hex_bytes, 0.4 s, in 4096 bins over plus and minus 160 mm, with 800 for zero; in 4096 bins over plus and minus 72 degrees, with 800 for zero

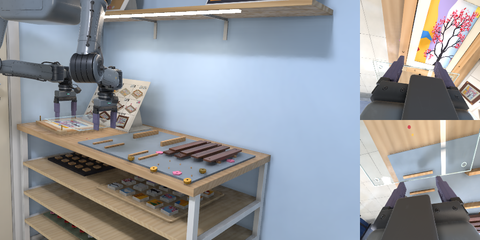R -317 319 1451, -1 100 0, 65 1 76, 81. L -565 317 1666, 1 100 -1, 65 0 76, 80. Base. Camera 402, 1 18 98, 100 -6 0

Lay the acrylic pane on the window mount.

BD48B18167F7804839252BCD9397E67FE7FC834257800800800
